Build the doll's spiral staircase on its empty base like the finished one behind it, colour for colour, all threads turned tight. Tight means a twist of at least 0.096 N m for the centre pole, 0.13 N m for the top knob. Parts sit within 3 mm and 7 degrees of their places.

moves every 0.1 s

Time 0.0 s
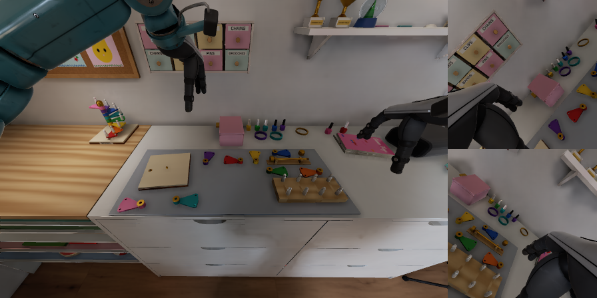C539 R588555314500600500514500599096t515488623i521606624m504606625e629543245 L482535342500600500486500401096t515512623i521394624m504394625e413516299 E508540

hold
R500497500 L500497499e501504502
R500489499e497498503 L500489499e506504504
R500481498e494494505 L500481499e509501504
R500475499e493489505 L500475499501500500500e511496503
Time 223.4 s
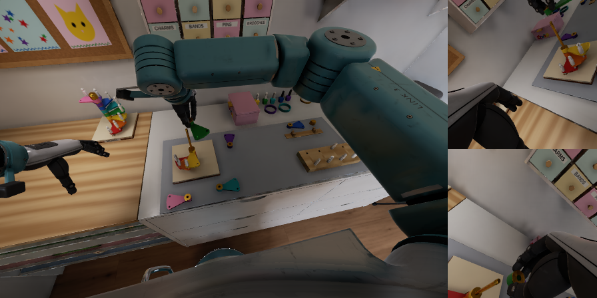C551 R472576336500600499511501599017t514530625i523562625m506562626e543528315 L407590300500600500478500402096t515512623i521394624m504394625e365540213 E488552

R498508500
hold
R500502500
hold
hold
hold
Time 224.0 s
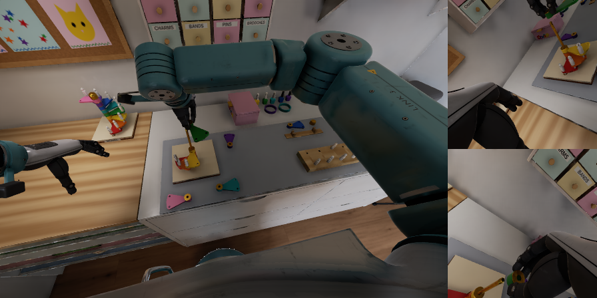C551 R472578336500600500511500599017t514530625i523562625m506562626e543529315 L407590300500600500478500402096t515512623i521394624m504394625e365540213 E488552

R499500500500501500500
R497501500499502499500
R494502499498502499500
R493502499498502499500
R494502499
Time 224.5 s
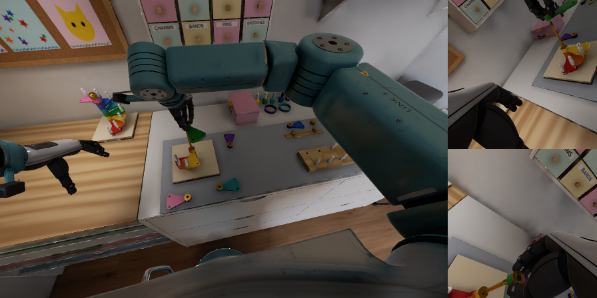C551 R470578335502600497514503599017t514530625i523562625m506562626e540530314 L407590300500600500478500402096t515512623i521394624m504394625e365540213 E488552

R495503499499501500500
R497504500
R499506500
R500507500
R500508500t501510497
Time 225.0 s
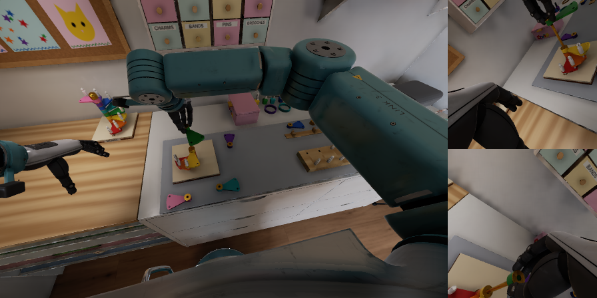C551 R469581335501600496515503599017t514530625i523562625m506562626e538531314 L407590300500600500478500402096t515512623i521394624m504394625e365540213 E488552

R500507500
R500506500
hold
R500501500
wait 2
R500502500501500500500
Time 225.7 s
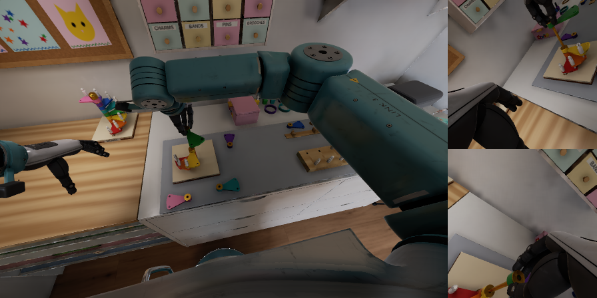C551 R469584335501600497515503599016t515530625i523562625m506562626e538533314 L407590300500600500478500402096t515512623i521394624m504394625e365540213 E488552

R500504499
R500508499502500501500
R501512499503500502500
R501517499502500503500
R501521500501500504500
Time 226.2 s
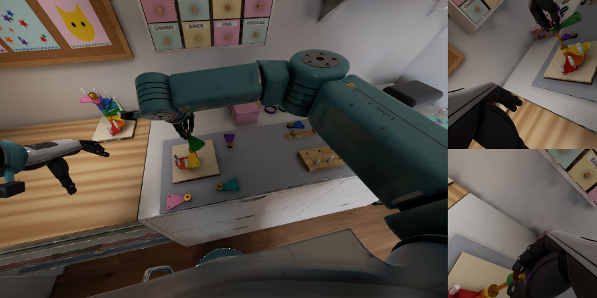C551 R469589335499600500515500599016t515530625i523562625m506562626e539536314 L407590300500600500478500402096t515512623i521394624m504394625e365540213 E488552

R501522500501500507500
R502523500502500509500e513513502
R502523499502500511500
R502522499501500511500
R502519500501500508500
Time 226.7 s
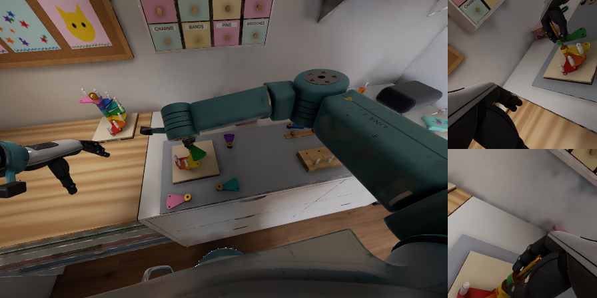C551 R469601335482598503515500599016t515531624i523562626m506562626e546545315 L406591300500600500478500402096t515512623i521394624m504394625e365540213 E488552

R501515500501500506500
R500510500
R500506499
hold
R500501500
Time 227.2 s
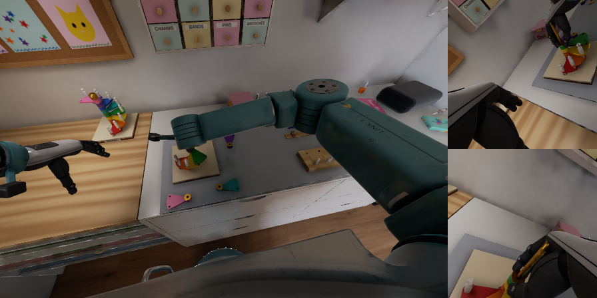C551 R469606335477597504515500599016t515531624i523562626m506562626e549549315 L407590300500600500478500402096t515512623i521394624m504394625e365540213 E488552

hold
hold
Rt500505499i500498499m500497499
R500500500t499500500i500499500m500499500
R500499500t500499500i500501500m500501500
R501497500t500499500i500502500m500502500
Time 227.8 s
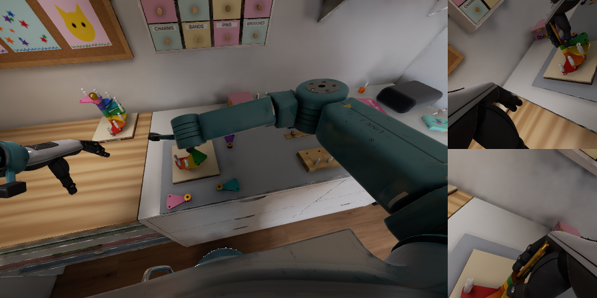C551 R469606335477597504515500599019t515529625i524563626m506563626e549549315 L407590300500600500478500402096t515512623i521394624m504394625e365540213 E488552

R502492500t500498500i500503500m500502500
R505487499t500497500i500503500m500503500
R514483499t500493500i500507500m500508500
R524481498500500499500t501495500m500507499e523485504
R538484497500501498500e533486503
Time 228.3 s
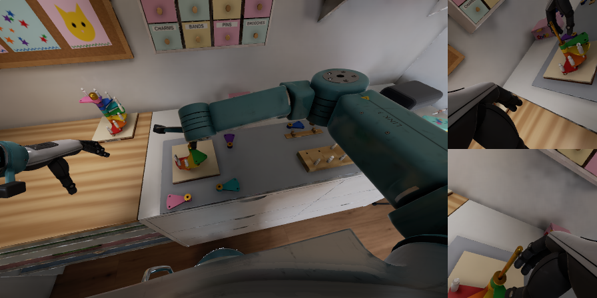C551 R477598334478597504515499599033t515523625i524570626m506571626e555544316 L407590300500600500478500402096t515512623i521394624m504394625e365540213 E488552

R549490497499502498500e543490500
R555494497499503498500e548493496
R558497496499504497500e549495492
R558499496499504496500e548495489
R557501496499504495500e547495486
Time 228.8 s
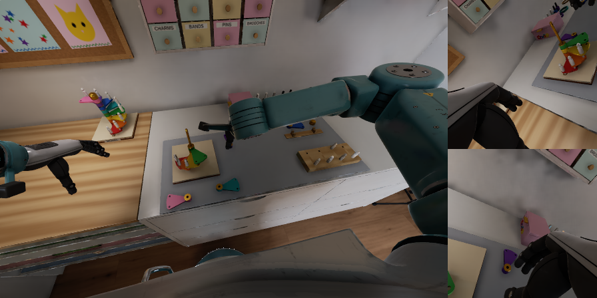C551 R507595332483598504521500598034t515523625i524571626m506572625e580540314 L407590300500600500478500402096t515512623i521394624m504394625e365540213 E488552

R557502496499504495500e547496482
R557502496498505495500e547496478
R557503496498505496500e547498473
R557504497498505496500e545498469
R557505497499505495500e543497466
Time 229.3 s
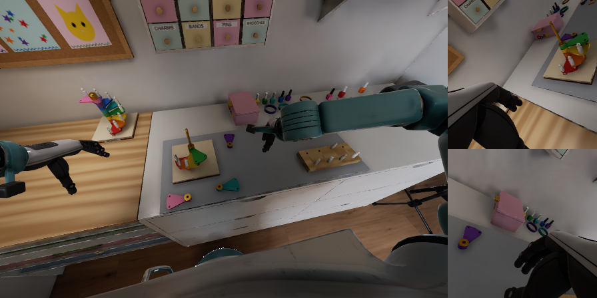C551 R538597330491600503529500596034t515523625i524571626m506572625e605539301 L407590300500600500478500402096t515512623i521394624m504394625e365540213 E488552

R557504496499504495500
R557505496498504496500
R557507496498504496500
R556508497499504496500
R553508497499503497500
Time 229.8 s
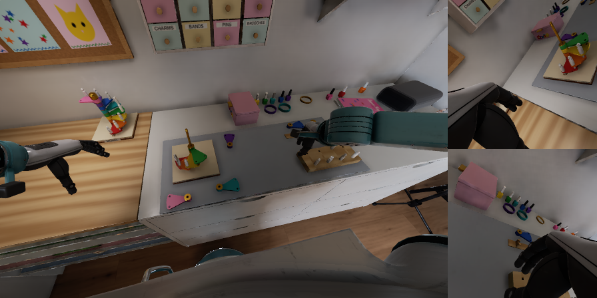C551 R569600328498600501536500593034t515523625i524571626m506572625e625539277 L407590300500600500478500402096t515512623i521394624m504394625e365540213 E488552

R547509497499503498500
R540509497499502498500
R531510498
R524511499500501499500
R515512499
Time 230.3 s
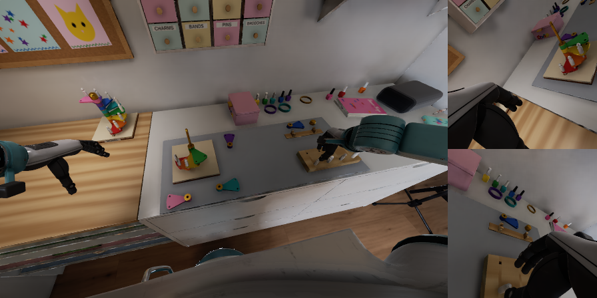C551 R586606327500600500538500592034t515523625i524571626m506572625e632538260 L407590300500600500478500402096t515512623i521394624m504394625e365540213 E488552

R508512499
R503509500
hold
hold
hold
R500503500t500507500i500494500m500495500
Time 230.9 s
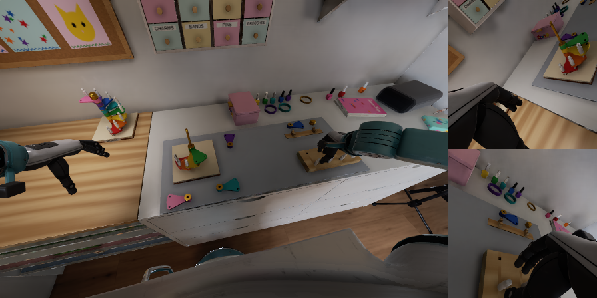C551 R588609327500600500539500592034t515523625i524571626m506572625e632539259 L407590300500600500478500402096t515512623i521394624m504394625e365540213 E488552

R501506500
R501509500t500507500i500494500m500495500
R501512500t500506500i500494500m500495500
R501515500t500505500i500494500m500495500
R500516500t500505500i500494500m501495500
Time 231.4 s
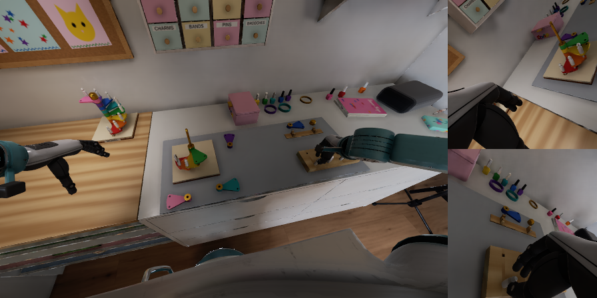C551 R588614327500600499539500592016t516532625i524562626m506564625e632539261 L407590300500600500478500402096t515512623i521394624m504394625e365540213 E488552

R500514500t500506500i500494500m501495500
R500511500t500506500i500494500m500495500
R500506500t500506500i500494500m500495500
Rt499501500i500495500m500494500
Rt500505498i499498499m500498499
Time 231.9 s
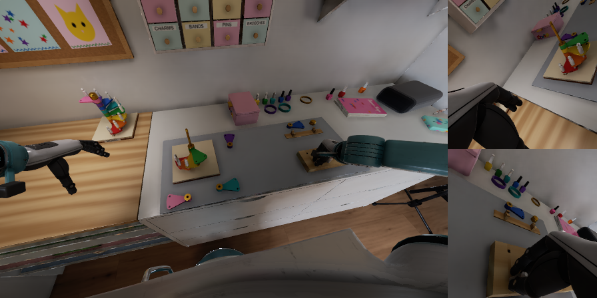C551 R588619327500600500538500592004t516537626i524555626m507558626e631540263 L407590300500600500478500402096t515512623i521394624m504394625e365540213 E488552

hold
Rm500500499
Ri500499499
hold
hold
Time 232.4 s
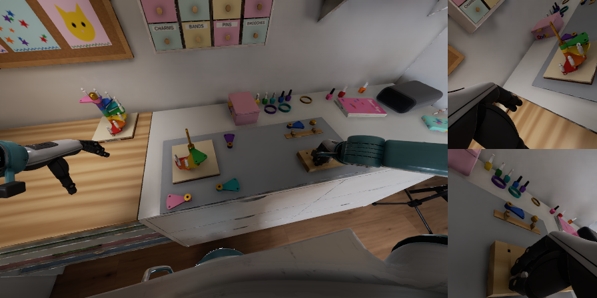C551 R588619327500600500539500592004t516538625i524555626m507558626e631540263 L407590300500600500478500402096t515512623i521394624m504394625e365540213 E488552

hold
hold
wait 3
R500497500
R499492500
R495483500500499500500
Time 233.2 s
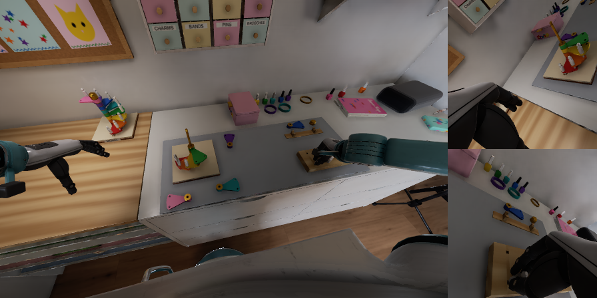C551 R588617327500600500538500592004t516538625i524555625m507559626e631540262 L407590300500600500478500402096t515512623i521394624m504394625e365540213 E488552

R488475499500498500500
R476470499500496500500
R463469498500492500500
R453472497500489500500
R447477497500486500500e486498536
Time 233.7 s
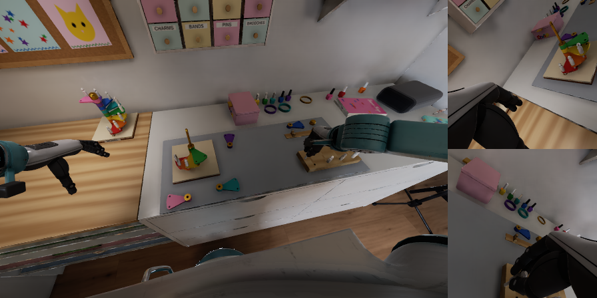C551 R570601326500600500526500597004t516538624i524555625m507559626e629539268 L407590300500600500478500402096t515512623i521394624m504394625e365540213 E488552

R444481497499484500500e481494542
R443483498499483500500
R443486497500482500500
R443488496500481500500
R442490495500481501500t500503499m499497498
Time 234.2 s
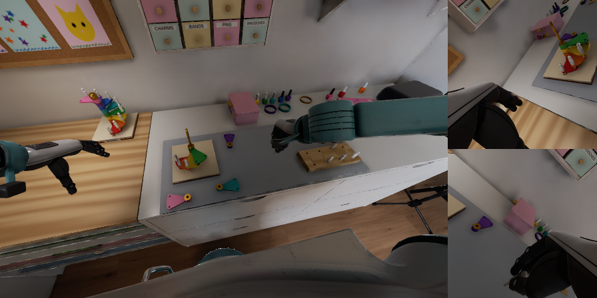C551 R540593324501600500493500600004t516538624i524555625m507559626e616537290 L407590300500600500478500402096t515512623i521394624m504394625e365540213 E488552

R441491496500481501500e463494537
R441493496500481501500e458491535
R441494496500481500500
R441495496500481500500
R441495497500482501500
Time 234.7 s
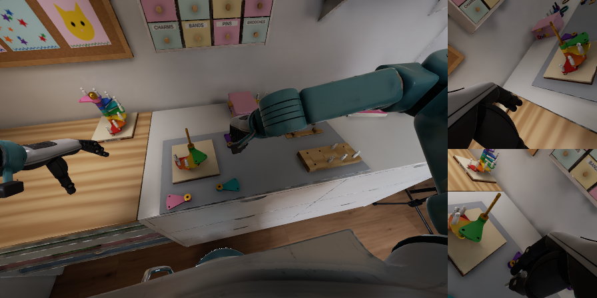C551 R508589322501600500459500591004t516538624i524555625m506558625e593533308 L407590300500600500478500402096t515512623i521394624m504394625e365540213 E488552

R445498496500485501500e455498518
R448500497500487501500e457498514
R454502497500489501500e461500510
R460503497500492501500
R468505498500495500500
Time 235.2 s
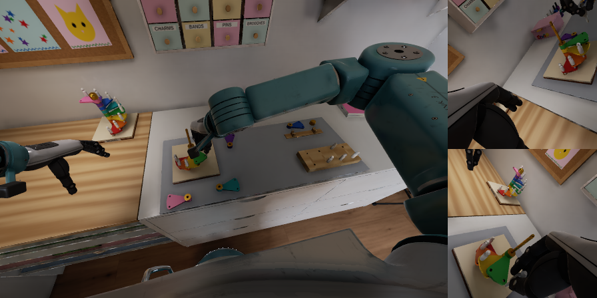C551 R483591320501600500441501581004t516538624i524555625m506558625e570533316 L407590300500600500478500402096t515512623i521394624m504394625e365540213 E488552

R474506499500497500500
R481509499500498501500
R488511499
R495511500
R498508500
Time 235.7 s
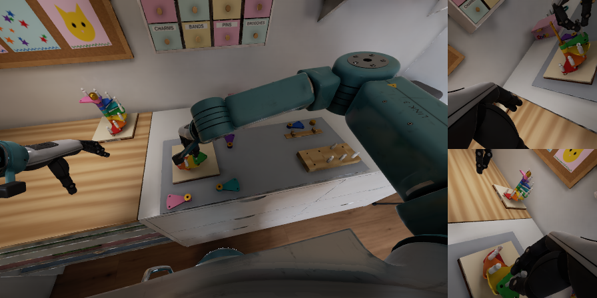C551 R476595320500600500440501580004t516538624i524555625m506558625e562537317 L407590300500600500478500402096t515512623i521394624m504394625e365540213 E488552

R500504500
hold
hold
R500500500
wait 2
R500501500500500501500
R501501499500500502500
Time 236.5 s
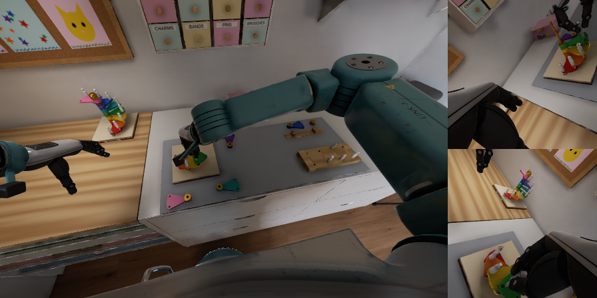C551 R475596320500600500440500580004t516538624i524555625m506558625e562538317 L407590300500600500478500402096t515512623i521394624m504394625e365540213 E488552

R501502499500500503500
R501502499500500504500
R501504499500500503500
R501506499
R500507500
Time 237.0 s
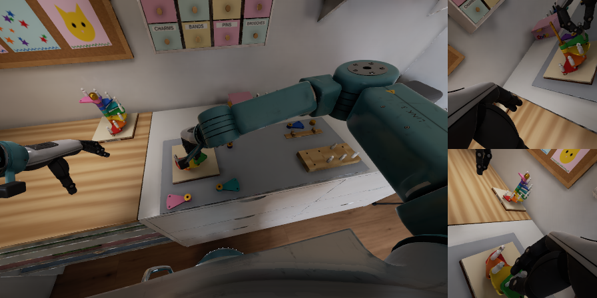C551 R476598319495600500440497580004t516538624i524555625m506558625e564541316 L407590300500600500478500402096t515512623i521394624m504394625e365540213 E488552

R501508501t499504499m501499500e500501500
R501508501
R501507501
R501507501
R501507500
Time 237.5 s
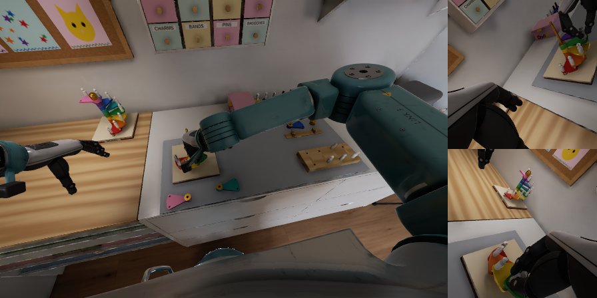C551 R476602320495600500440497580004t515538624i524555625m507559626e565542316 L407590300500600500478500402096t515512623i521394624m504394625e365540213 E488552

R500506500
R500504500
hold
hold
Rt501503499
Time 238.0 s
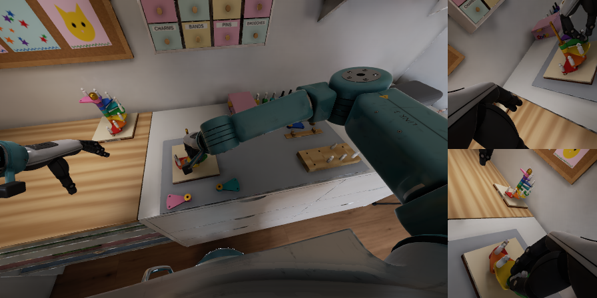C551 R476604320495600500440497580004t515538624i524555625m507559626e564543316 L407590300500600500478500402096t515512623i521394624m504394625e365540213 E488552

hold
hold
R500499500t500502500m500499500
Rt499500500i500501500m500500501
R500499500t499499500m500501500
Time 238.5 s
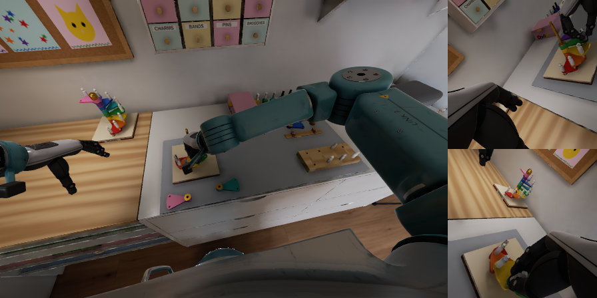C551 R476604320495600500440497580005t515537625i524555625m507560626e565543316 L407590300500600500478500402096t515512623i521394624m504394625e365540213 E488552

Rt500498500i500502500m500502500
R500498500t500498500i500503500m500503499
R500495500t500497500i500503500m500503500
R500488500t500492500i500509500m500508500
R502482498500499500500t500489500i500511500m500509500
